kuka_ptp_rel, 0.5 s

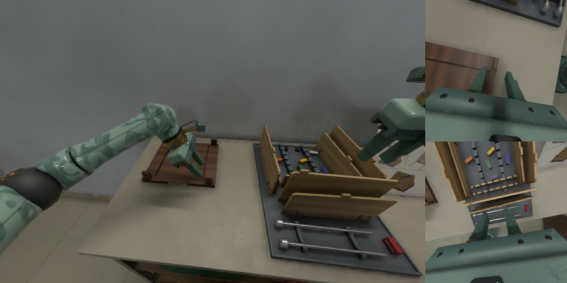R joints 128 74 -85 123 -125 132 -172, 427 -340 1045, 17 -2 -98, -11 -99 0, 34. L joints 81 29 -64 94 118 -99 -6, 537 45 878, -4 -47 -88, -100 9 0, 40. Torso joints 216. Base. Head 0 39. Camera 207 0 1261, 78 0 -63, 0 -100 0

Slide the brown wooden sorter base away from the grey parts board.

L: PTP_REL {A1 -4.57, A2 -2.97, A3 -1.03, A4 -2.23, A5 -6.60, A6 3.90, A7 -2.67}
